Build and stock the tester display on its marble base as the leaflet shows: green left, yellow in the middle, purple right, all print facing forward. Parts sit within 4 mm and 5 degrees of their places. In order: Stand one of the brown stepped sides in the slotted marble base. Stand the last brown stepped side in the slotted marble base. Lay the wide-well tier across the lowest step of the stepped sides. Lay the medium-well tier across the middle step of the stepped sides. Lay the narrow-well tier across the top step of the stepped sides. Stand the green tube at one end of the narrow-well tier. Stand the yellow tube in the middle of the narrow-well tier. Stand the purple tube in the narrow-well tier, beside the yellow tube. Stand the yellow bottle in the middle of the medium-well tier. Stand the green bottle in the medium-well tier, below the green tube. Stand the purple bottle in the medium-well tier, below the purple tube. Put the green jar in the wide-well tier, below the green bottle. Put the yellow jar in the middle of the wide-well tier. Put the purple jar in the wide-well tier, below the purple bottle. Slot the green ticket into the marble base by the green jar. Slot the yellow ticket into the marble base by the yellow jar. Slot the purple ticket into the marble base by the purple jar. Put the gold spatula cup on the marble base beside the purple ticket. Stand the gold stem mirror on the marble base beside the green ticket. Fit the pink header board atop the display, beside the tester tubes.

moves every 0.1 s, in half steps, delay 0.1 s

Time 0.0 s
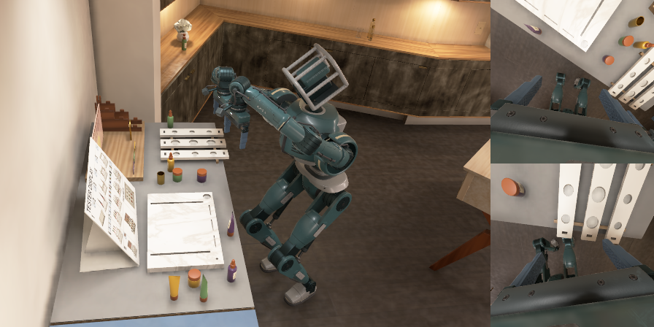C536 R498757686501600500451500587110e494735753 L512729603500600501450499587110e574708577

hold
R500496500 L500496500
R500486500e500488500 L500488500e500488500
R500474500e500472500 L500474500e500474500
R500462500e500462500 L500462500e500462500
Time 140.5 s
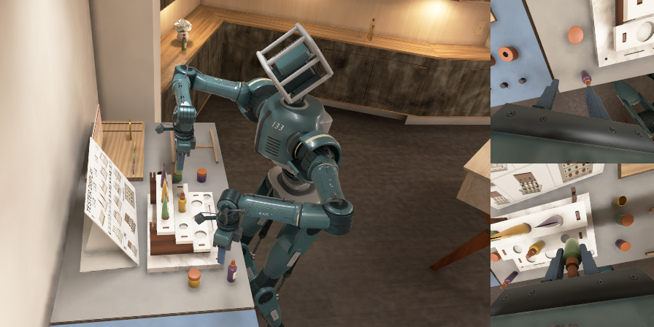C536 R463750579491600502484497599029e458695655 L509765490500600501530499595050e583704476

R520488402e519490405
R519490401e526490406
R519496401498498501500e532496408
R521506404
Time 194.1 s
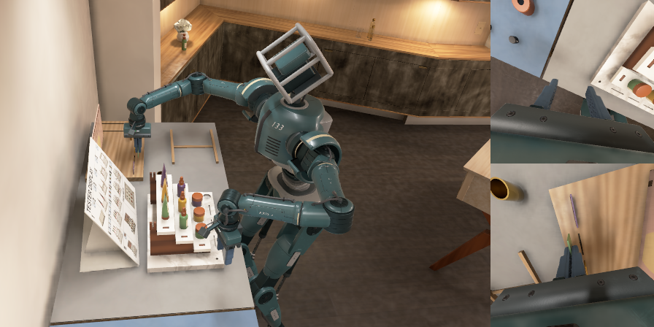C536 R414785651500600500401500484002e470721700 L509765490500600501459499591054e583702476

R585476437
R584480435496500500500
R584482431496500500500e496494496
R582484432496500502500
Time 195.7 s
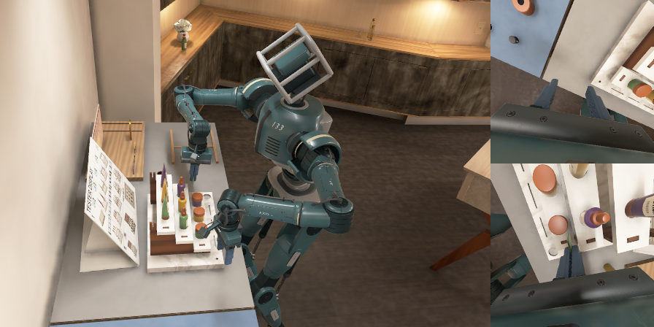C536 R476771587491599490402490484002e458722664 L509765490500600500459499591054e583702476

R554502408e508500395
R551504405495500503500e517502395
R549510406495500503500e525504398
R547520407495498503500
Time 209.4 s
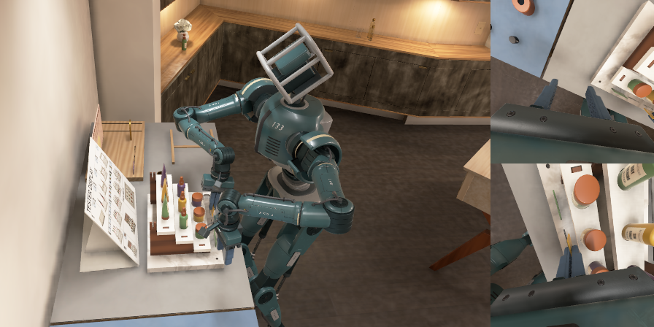C536 R496783561487598483402484485002e463731633 L509765490500600500459499591054e583702476

R501552497
R498530501
hold
R500500500
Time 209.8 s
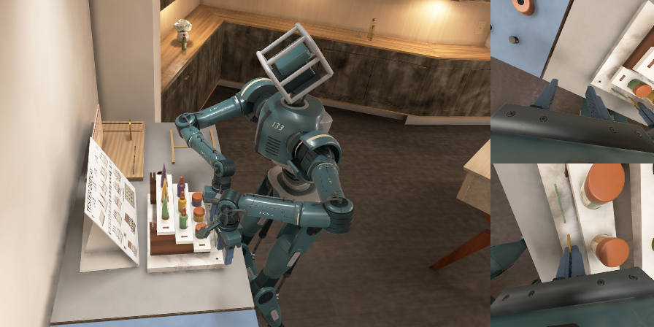C536 R497793559487598482402484485002e465736633 L509765490500600500459499591054e583702476

hold
R500502500
R500508500
R502516499
R504512500
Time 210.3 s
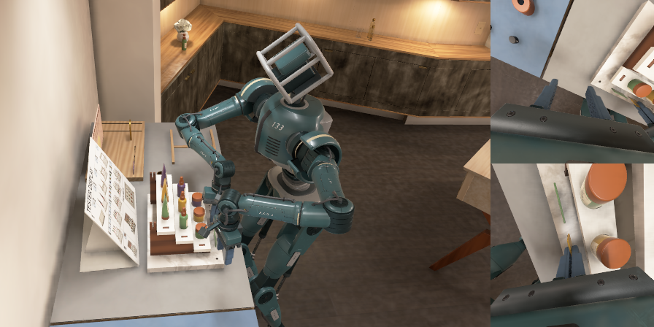C536 R497794559487598482402484485002e465737633 L509765490500600501459499591054e583702476

R507506501
R508506503500498496500
R507502501501498488500
R503504501502500486500
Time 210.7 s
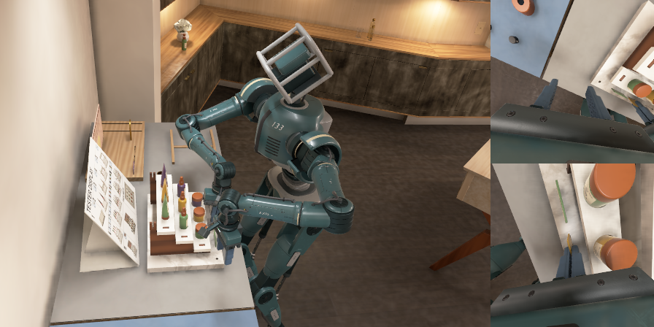C536 R498795559488598482402485484002e466738633 L509765490500600501459499591054e583702476

R498506501503500483500
R496504502502498486500
R495502503501498488500
R495502507505500493500
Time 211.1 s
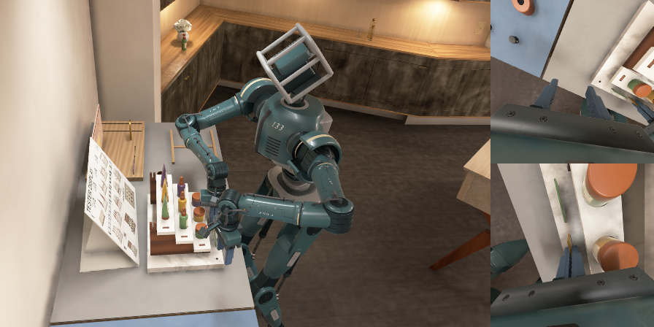C536 R497796560498599484402496483002e465739635 L509765490500600501459499591054e583702476

R498502510510500497500
R501504506514500502500
R501506502520500503500
R501508502521500503500
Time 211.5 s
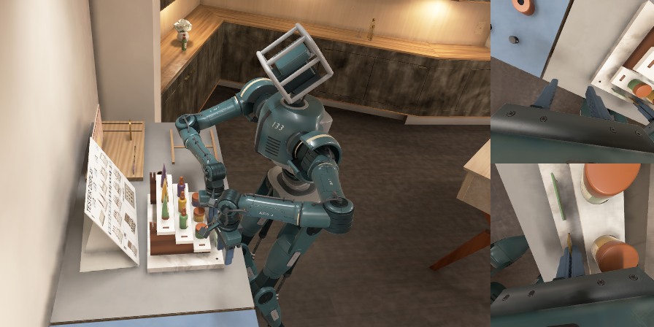C536 R497797560500600491401499483002e465739634 L509765490500600501459499591054e583702476

R500508500517500503500
R500504500510500502500
hold
hold
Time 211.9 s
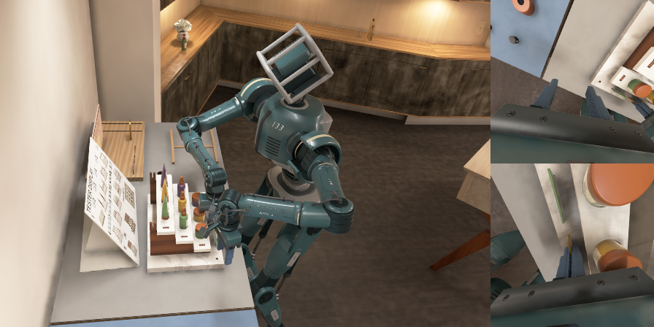C536 R497798560499600501401499483002e468738628 L509765490500600501459499591054e583702476

R500504500
R500506500
R499506498
R499504498500500500514
R499502498500500500508
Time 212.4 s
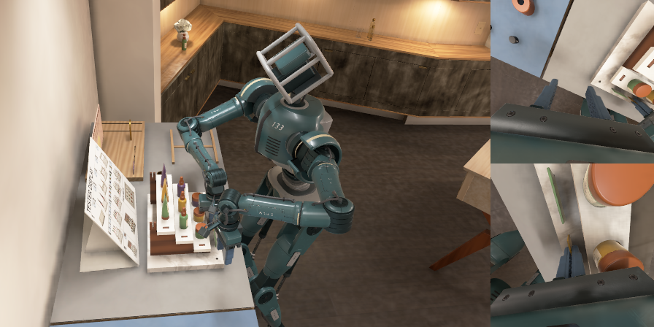C536 R497798560499600501401499483002e468738628 L509765490500600500459499591054e583702476

hold
R500500500
hold
hold
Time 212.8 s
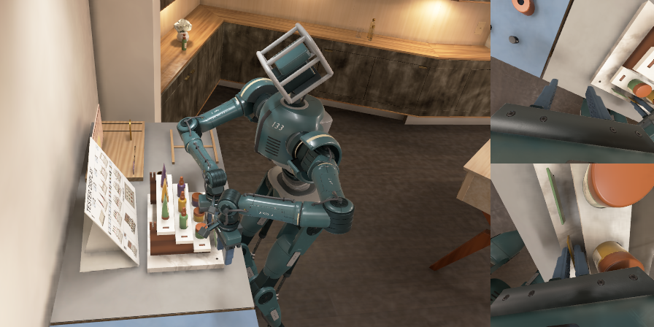C536 R497799560499600501401499483010e468738628 L509765490500600501459499591054e583702476

hold
R500470500
R500438500e487464497
R500414500
R500414500
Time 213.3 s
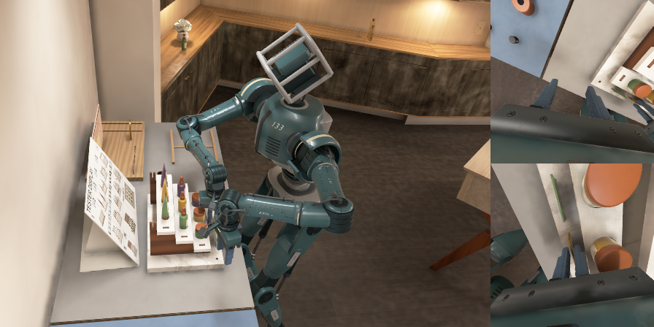C536 R497792560499600501401499483010e467735627 L509765490500600501459499591054e583702476

R501440502
R497468508500500500508
R479474533
R462468562
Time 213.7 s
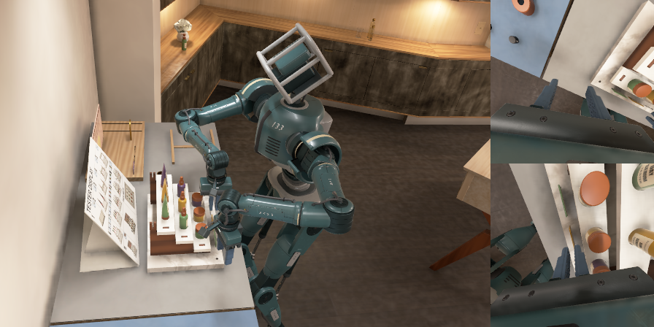C536 R497779560499600501401499483011e465728627 L509765490500600501459499591054e583702476

R448480580
R440496586
R432506586
R427508582
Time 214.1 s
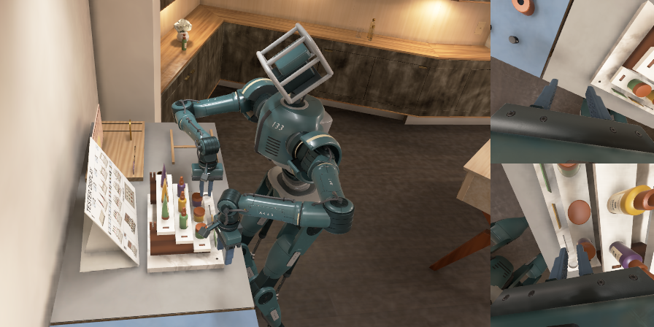C536 R487775576499600501401499484018e459726645 L509765490500600501459499591054e583702476

R423508577503498501500e497490596
R421506574e502484589
R414506570
R413508567500500500500
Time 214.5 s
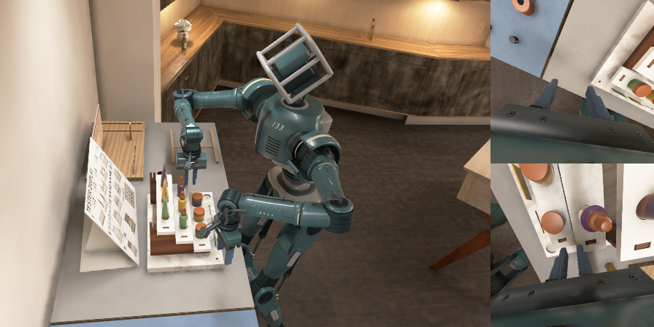C536 R470776593499600501402499483018e458725666 L509765490500600501459499591054e583702476

R411508563
R408506562
R409506559
R409506559
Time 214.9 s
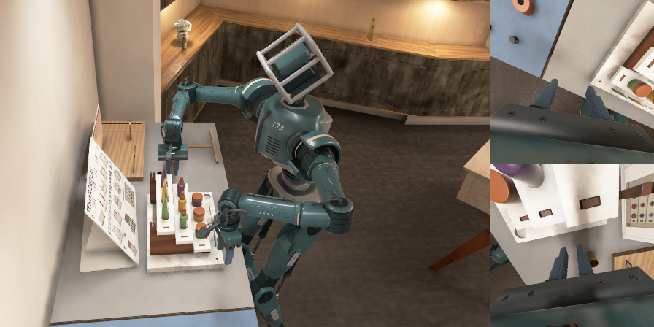C536 R451778607500600501402500482018e461723681 L509765490500600501459499591054e583702476

R407508560
R408512558e507490523
R411520559
R412524560
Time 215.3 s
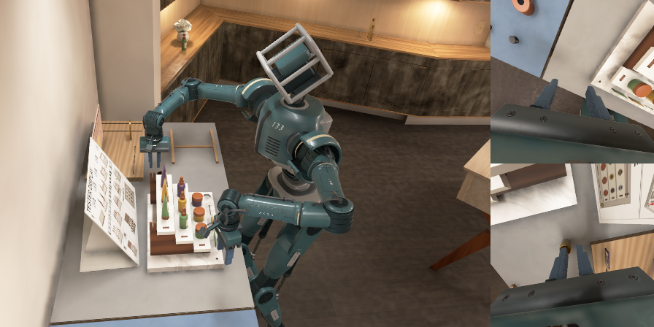C536 R432780620500600501402500483018e463722687 L509765490500600500459499591054e583703476

R414528561
R420532558501498502500
R443538542
R467542523
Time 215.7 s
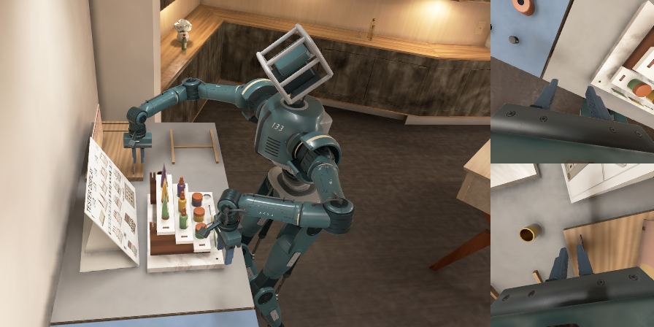C536 R414786633500600502402501482018e464723688 L509765490500600500459499591054e583703476

R488530508
hold
R500500500
hold
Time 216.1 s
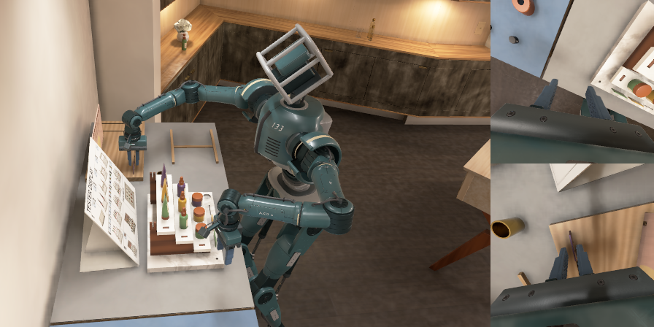C536 R410792636500600502402500481018e464726687 L509765490500600500459499591054e583703476

R500502500
R498516501500502500500
R499530503499504498500
R499536503
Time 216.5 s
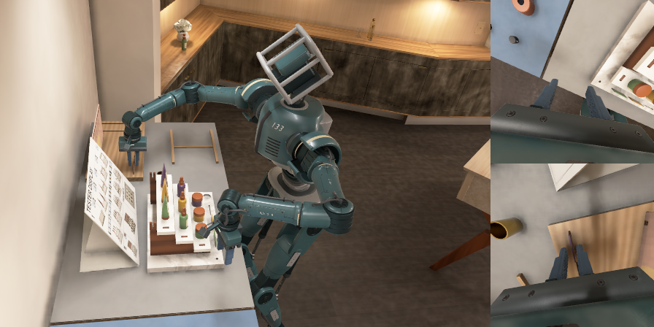C536 R409794637500600502402500482018e464726686 L509765490500600501459499591054e583703476

R500530500
R500518500
hold
hold
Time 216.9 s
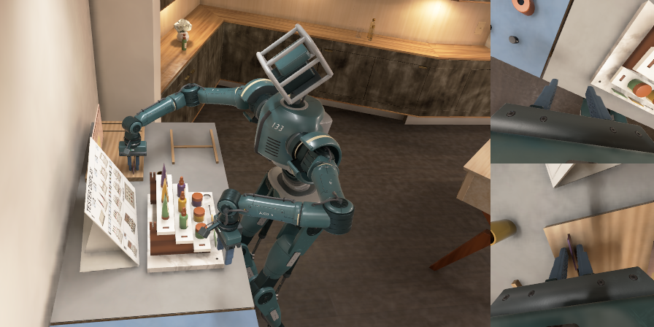C536 R409799637500600502401501483018e464729685 L509765490500600501459499591054e583703476

R499498498500500500482
hold
hold
hold
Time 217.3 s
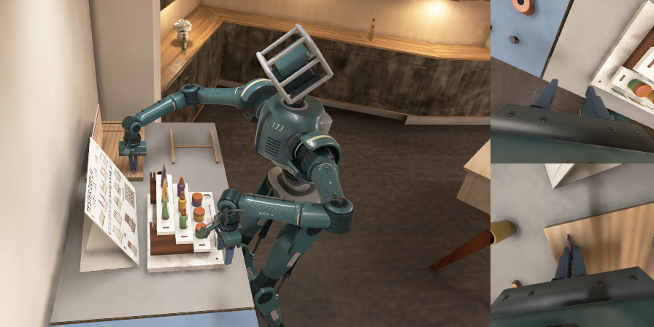C536 R409799637500600502401501483003e464729685 L509765490500600501459499591054e583703476

hold
hold
R500484500
R500468500e497480504
R500460500
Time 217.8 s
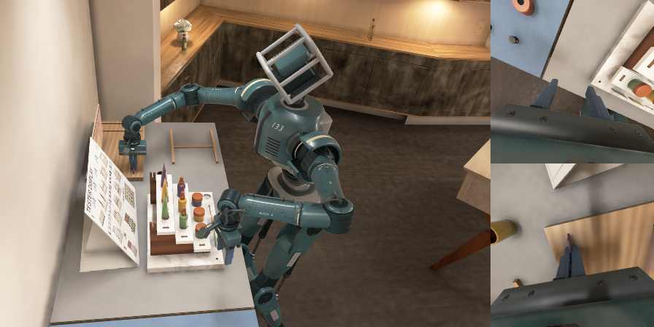C536 R409797637500600502401501483002e464728685 L509765490500600501459499591054e583703476

R500466500
R500482500
R500494500
hold
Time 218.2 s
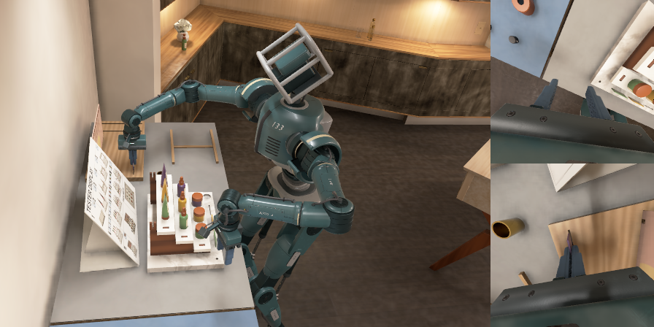C536 R409791637500600502401501483002e463725686 L509765490500600501459499591054e583702476

hold
R524488486498500501500
R551478472496500502500
R574472460496500504500
R588472453495500503500
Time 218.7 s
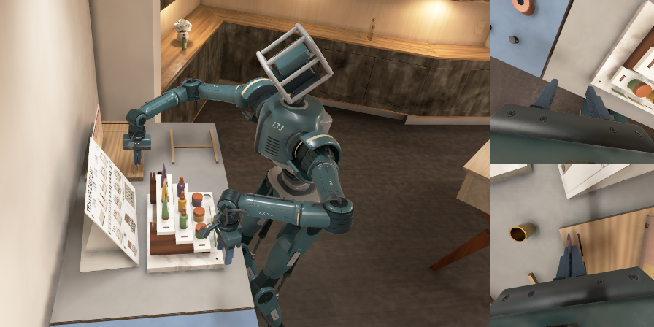C536 R416788633499600500401499483002e464724689 L509765490500600501459499591054e583702476

R596472451494500501500
R598472455494500501500
R599472457495500503500
R599470457495500503500e501490506
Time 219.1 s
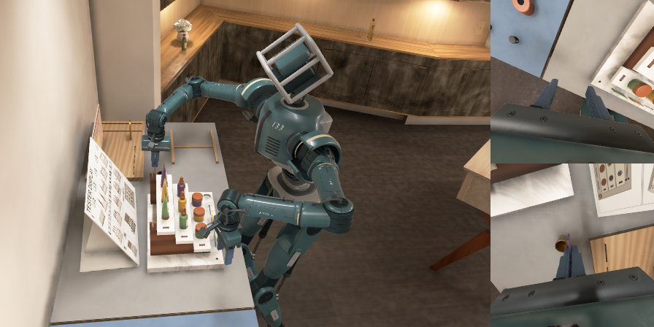C536 R436782623496600496401495484002e467723694 L509765490500600501459499591054e583702476

R600470454494500501500
R599472452494498501500
R598476450495498503500
R595480448493500504500
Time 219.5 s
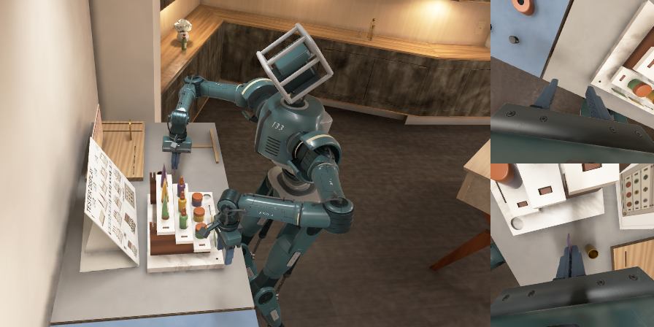C536 R457775613493599491402492483002e466722693 L509765490500600501459499591054e583702476

R594484441493500504500
R592492438495500503500
R586504432495500503500
R579518426495500503500e480518398
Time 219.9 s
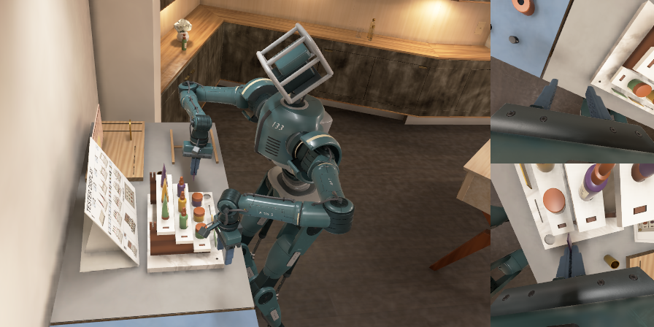C536 R477773600490599487402487484002e461724681 L509765490500600500459499591054e583702476

R573534423494500501500
R561548426492500502500
R545558443
R528562461496500502500
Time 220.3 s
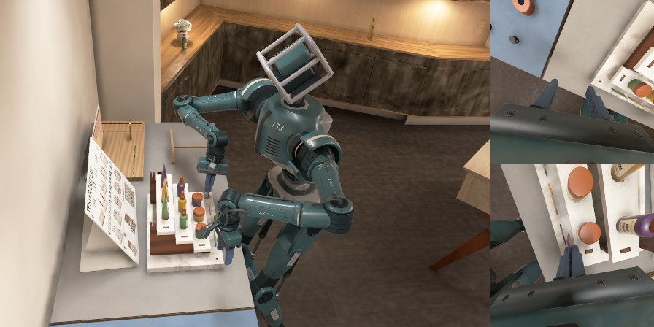C536 R492783583487598482402485485002e460733656 L509765490500600500459499591054e583702476

R512558480
R504550494
R500530500
hold
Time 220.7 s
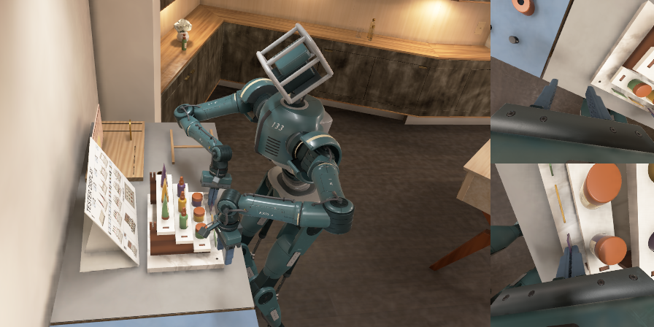C536 R494793581487597482402484485002e461738654 L509765490500600500459499591054e583702476

hold
hold
R500508500
R502514499
R504512500
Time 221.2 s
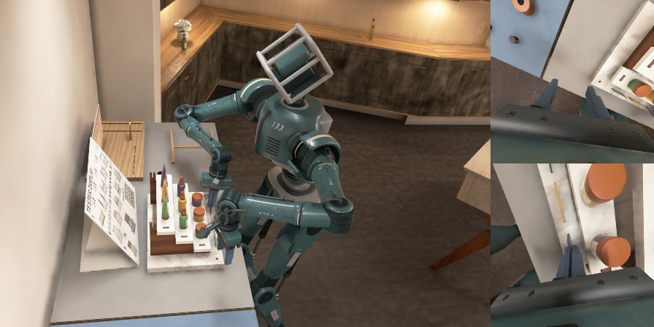C536 R494794581487597482402484485002e462739654 L509765490500600501459499591054e583702476

R505506502502500499500
R508504503502500495500
R507504501502498490500
R503504501504498485500
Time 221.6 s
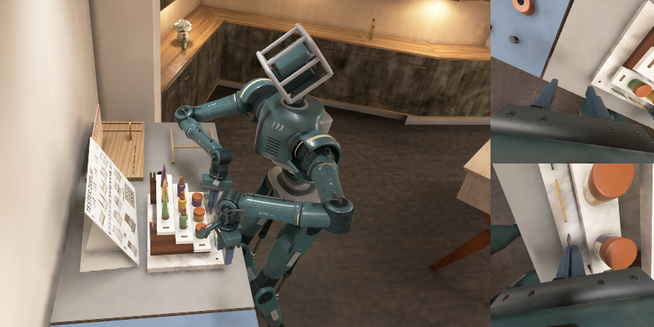C536 R495795581488598482402486485002e462740654 L509765490500600501459499591054e583702476

R498506501503500483500
R495506503502500486500
R493504504502498490500
R495502507505500493500
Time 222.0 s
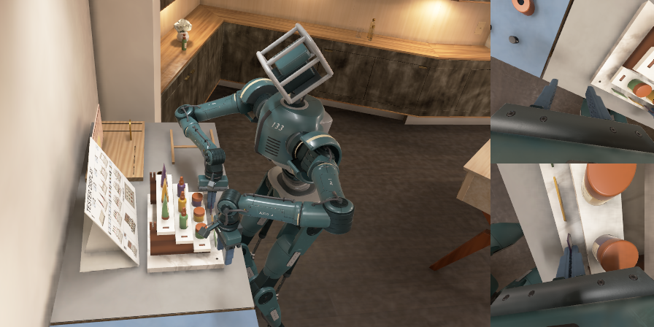C536 R494796581500599484401497483002e462740657 L509765490500600501459499591054e583702476

R498502510509500495500
R498504505514500502500
R500506504520500503500
R499506503521500503500
